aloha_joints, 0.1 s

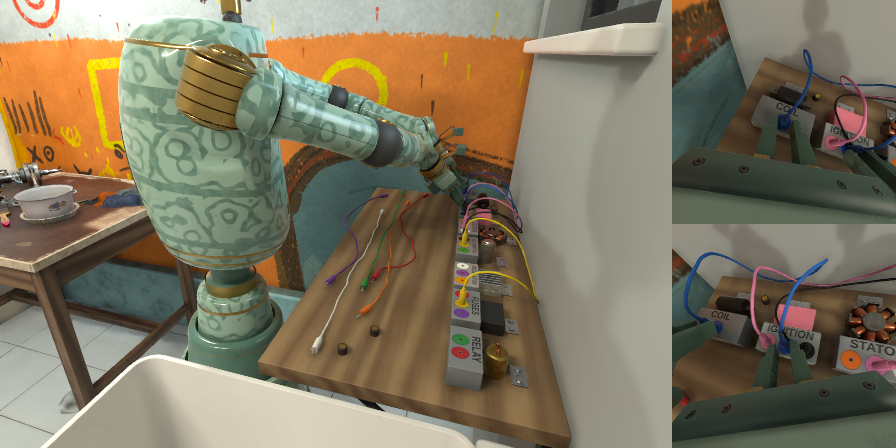R joints 74 -16 -91 44 51 -74 95, 626 109 50, 67 1 -75, 3 -100 1, 17. L joints 76 38 -87 78 63 -48 53, 673 219 66, 65 -16 -74, -25 -97 0, 18. Torso joints 352. Base. Camera 169 -867 433, 10 91 -40, 99 -11 0
[1.331, 0.670, -1.526, 1.356, 1.093, -0.840, 0.929, 0.17, 1.296, -0.276, -1.580, 0.771, 0.882, -1.283, 1.659, 0.16, 0.352, 0.000, 0.000, 0.000]

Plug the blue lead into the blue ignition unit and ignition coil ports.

[1.355, 0.754, -1.511, 1.510, 1.102, -0.924, 1.000, 0.17, 1.311, -0.183, -1.534, 1.033, 0.930, -1.492, 1.785, 0.16, 0.352, 0.000, 0.000, 0.000]
